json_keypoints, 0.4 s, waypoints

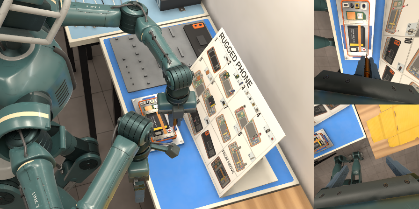R 300 -328 253, 0 0 -100, 0 -100 0, 110. L 450 -58 83, 0 0 -100, 100 -6 0, 12. Base. Camera 233 -949 1360, 11 60 -79, 99 -14 2
{"right": {"points": [300.1, -328.2, 373.3, 300.0, -263.2, 253.3, 300.0, -393.2, 253.2]}, "left": {"points": [450.4, -57.9, 203.4, 466.1, -59.3, 83.3, 434.1, -57.5, 83.4]}, "base": [0.0, 0.0, 0.000]}

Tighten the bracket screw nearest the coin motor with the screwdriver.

{"right": {"points": [300.2, -328.2, 373.3, 300.2, -263.1, 253.3, 300.2, -393.1, 253.3]}, "left": {"points": [450.4, -58.0, 199.1, 458.4, -63.9, 79.1, 441.8, -52.7, 79.1]}}
